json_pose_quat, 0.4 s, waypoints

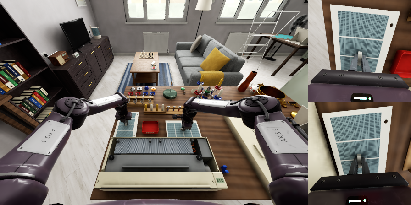R 556 -226 42, 0 0 -100, 100 0 0, 11. L 608 224 43, 1 1 -100, 0 -100 -1, 11. Base. Head 0 45. Camera 139 0 754, 70 0 -71, 0 -100 0
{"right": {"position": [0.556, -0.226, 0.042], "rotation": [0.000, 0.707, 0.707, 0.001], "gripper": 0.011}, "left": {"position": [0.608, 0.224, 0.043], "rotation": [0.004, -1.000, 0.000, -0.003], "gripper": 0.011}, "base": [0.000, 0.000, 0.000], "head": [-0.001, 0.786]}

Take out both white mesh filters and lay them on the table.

{"right": {"position": [0.555, -0.226, 0.023], "rotation": [0.001, 0.707, 0.707, 0.002], "gripper": 0.000}, "left": {"position": [0.607, 0.225, 0.024], "gripper": 0.000}, "head": [0.004, 0.786]}
